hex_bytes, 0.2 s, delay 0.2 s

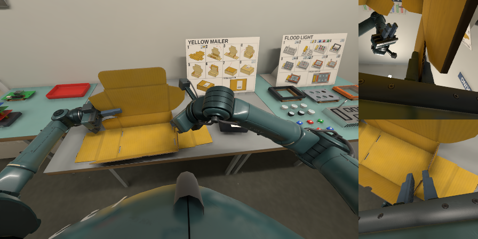R -11 335 319, -46 76 47, 66 -6 75, 17. L -242 342 389, 98 -9 16, -17 -15 97, 3. Base. Head 3 46. Camera 1262, 0 72 70, 100 0 0

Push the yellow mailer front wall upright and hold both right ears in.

7BA7F881E63E8E09F46A8800800800800800800FFF800800800800800
